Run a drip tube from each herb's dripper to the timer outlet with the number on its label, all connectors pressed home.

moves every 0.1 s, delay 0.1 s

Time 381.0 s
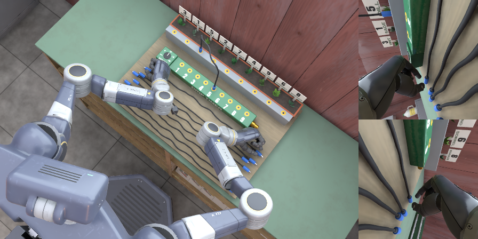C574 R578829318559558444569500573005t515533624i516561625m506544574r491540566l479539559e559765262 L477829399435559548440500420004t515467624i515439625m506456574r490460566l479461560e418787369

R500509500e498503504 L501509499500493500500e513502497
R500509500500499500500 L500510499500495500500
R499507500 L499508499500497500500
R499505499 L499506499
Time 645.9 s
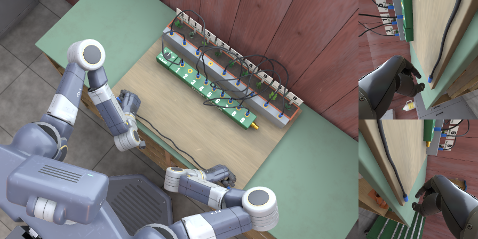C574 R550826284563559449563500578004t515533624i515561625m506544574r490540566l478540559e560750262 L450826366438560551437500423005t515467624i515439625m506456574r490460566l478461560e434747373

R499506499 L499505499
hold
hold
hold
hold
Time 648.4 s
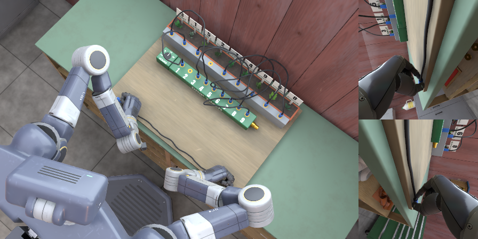C574 R550833285563558449563500578002t515534625i515560626m506543574r490540566l478540559e559757264 L450833366437558551437501422002t515466625i515440626m506456574r490460566l478461560e436754372

Rt501507497i501493497m500500499r500500499l501500499 Lt501493497i501508497m500500498r500500498l500500498
R500502499t501511496i502488495m500500497r500500497l501500497 Lt502489496i502512495m500500497r500500497l501500497
Ri502487495 Lm500500497
Ri502488496m500500497r500500497 Li502512496m500500497r500500497l501499497
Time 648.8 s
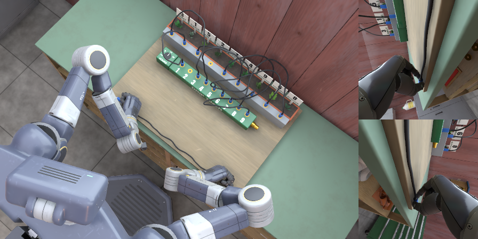C574 R551833285563558449563499578000t515536624i516560625m506544573r490540565l479540558e559757264 L450833366437558551437501422001t515464624i516441626m506456572r490460565l479461558e436754372

Rm500500497r500500497l501500498 Lt501490497m500500497r500500497
Rm500500497l501500498 Lm500500497l501500498
Rm500500497r500500497l500500498 Lm500500497r500500497l500500498
Rt501512496i502486495m500500497r500500497l500500498 Lt502488496i503514495m500500497l500500498
Rt502515495i503483494m500500497l500500498 Lt502485495i503517494m500500497r500499497l500500498e496505501
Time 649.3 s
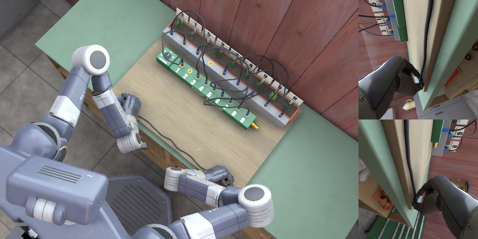C574 R551833285563558449563499578000t515536624i516559625m506544569r490540561l479540555e559757264 L450833366437558551437501422000t515464624i516441625m507456568r490460561l479460554e436754372

Rm500500497r500501498l500501498 Li503518494m500500497l500499498e488512504
Rm500500497r500501498l500501498 L499502498i503518493m500500497r500499498e483517505
R499500498m500500497 L499501498
R499497499 L499498498m500499498r499499499l500499499
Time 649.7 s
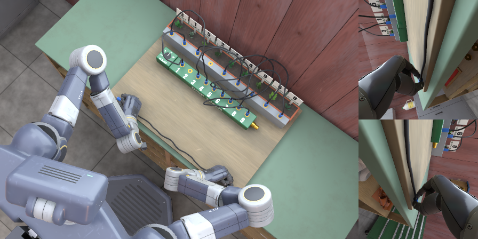C574 R551833285563558449563499578000t515537624i516559626m507544565r490540558l479541552e559757264 L450833366437558551437501422000t515463624i516441626m507456564r490459558l479459552e432758374

R497491500501500502500i503482493m500501498r500501499l500501499 L499492497498501499500
R494482502502499503500t501510497i502488496 L500484497497501497500t502487496i503515495r499499499
R490473506504499506500t501506498i501492497r499502499 L501475497495501495500t501492498i501510497r500499499
R487465509505499509500e504472485 L503467497492502493500t501494498i501508497e477468505
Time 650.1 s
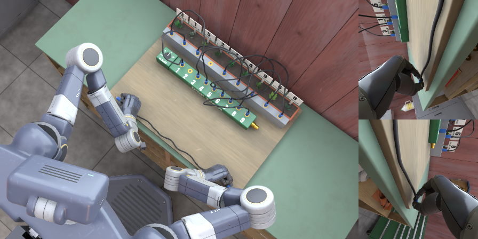C574 R550829285562561450563500578000t515536624i516559625m507545562r490541557l478542551e560754262 L450830366439561550437500423001t515464624i516442625m507455563r490458557l478458551e429756375

R484458512507498511500m500500501e501459485 L504460496490502491500i501508497m500500501e473451502
R482454514508498513500i501493498l500500501e499453481 L504457495488502489500e462448498
R482453516508498514500e499462475 L505456495488502489500t502492498i501507498e448467498
R482454518508498514500t501510497i501491497e503484471 L507455496488502489500e440497500
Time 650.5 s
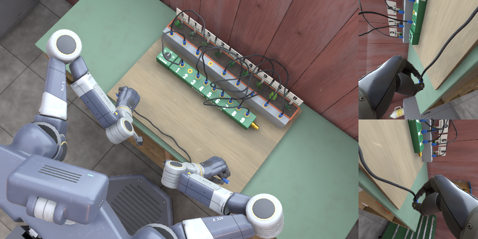C574 R543812291552575459560503580002t515535624i516558625m507545563r490542556l478542551e560738255 L452814364450576542434497425002t515465624i516442625m507455563r490458556l478458551e416738376

R485455522508498514500t502511497i502489497l501500500e506505474 L509456499487502488500t501490497i501509497e442513498
R488456525509498513500t502513496i502487496e506511482 L511457502487502488500t501489496i502511496e451515496
R490458528509498513500t502514495i502486495 L513458505488502488500t501487496i502513496m500500499e465518495
R491458530508498514500t502515495i503484494e502508499 L515458505488502488500t502486495i503514495e476516496
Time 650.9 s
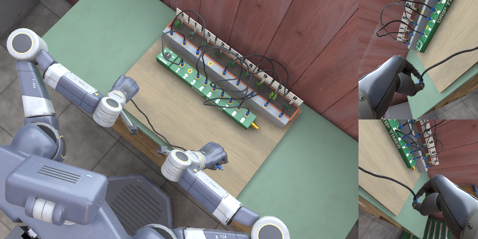C574 R535793301536589470557505582001t515536624i516558626m507545563r490542556l478542551e562736245 L457795363465590527431495428001t515464624i516442625m507455563r490458556l478458551e392739375

R490458530509498514500t502514496i503486495m500500499e501508505 L515458505488502489500t502484495i503516494
R490459529509498514500t502515495i503484494 L515459505488503489500i503517493
R491462531509497514500t502514495i502486494e498495507 L516460506488503488500t502486496i501514495
R493465533509497514500t501508497i500491497r500501499e496493510 L517462508487502488500t502491497i501509497r500499499
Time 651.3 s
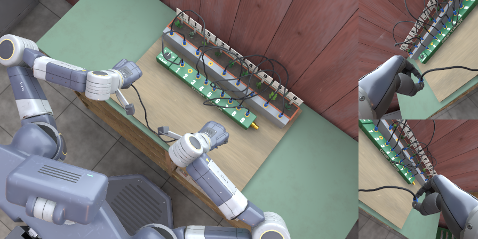C574 R530775315516597483553506585001t515536624i517558626m507545563r490542556l478542551e562738246 L464777365482598510427494432001t515464624i517442625m507455563r490458556l478458551e384743373

R495469537509498513500i500492497 L520467510487502488500t502493498i501507498r500499500
R497475540508498513500t501507498i500493498 L525472513488502488500m500500501
R499482544509498514500t502509498m500500501 L529478517488502489500
R501486547509498514500t502510497i501491497 L532482520488502488500
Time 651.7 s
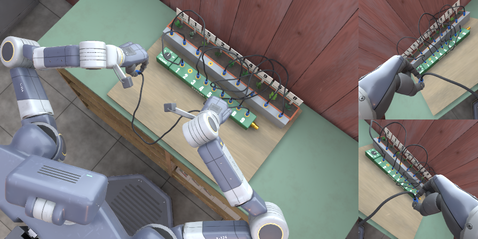C574 R527761332496600496548506587001t515535624i516558625m507545562r490543556l478542551e561737253 L474762369501600491424495436002t515465624i516442626m507455563r490457556l478458551e387747374

R502487548509498514500t502512496i502488496 L533484520488502488500t502491497i501508497e520511505
R501487548509498514500t502513495i502486495 L533485521488502488500t502490497i501510497e526514506
R501488548509498513500t503515495i503485494 L533488522489502489500t502488496i501512496
R502490548509498512500t503516494i503483493 L533493523490502490500t502487495i502513495
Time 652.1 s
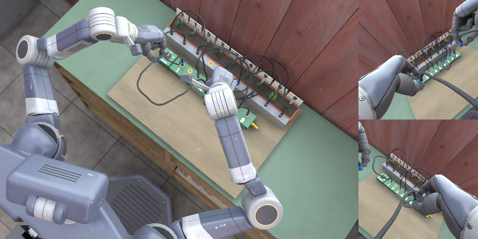C574 R527755355474596508544505590001t515536624i516558625m507545563r490543556l478542551e558742264 L490754378517594472421496439001t515465624i516442625m507455563r490457556l478458551e397752377

R505494548508499512500 L533500525491501491500t502485495i502515494m500500499
R508499547507499511500i502484494 L533507526492501492500t502483494i503516493
R512506546506499508500t502516494 L530515525494501493500i503516494e522512499
R514511545506499506500 L526523523496501495500e520513498
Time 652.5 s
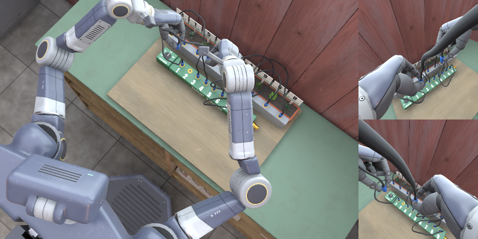C574 R529752377456588517541503591000t515536624i516558625m507545563r490543556l478542551e552747277 L505754389528586457418498442001t515464624i516442625m507455563r490457556l478458551e409757378

R514517540505499505500 L519530517497500497500e514517497
R514524534504500504500 L513536511498500498500e506521496
R510532525503500503500 L506543505t503486496i502514495e501525496
R506539516 L502547500t502492498i501509497r500500499e496530494
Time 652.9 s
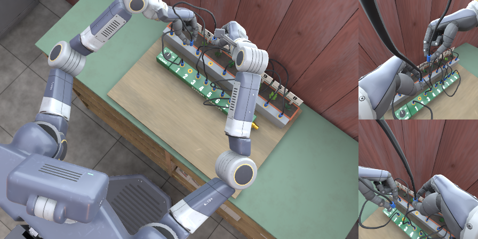C574 R535759396448583522539501592000t515536624i516558625m507545563r490543556l478542551e543749289 L515767397532582452418499443001t515464624i517442625m507455562r490457556l478458551e415764377

R504545507501501500500 L500548499501499499500t502493498i501507498e494530493
R501549500t502513496i503486495m500500499 L500548498i500507498m500500501r499500500e495529492
R500551497t501508498i502491497 L500548498e497527491
R500550498t500507498i501493498 L500547498r500500501e498525490
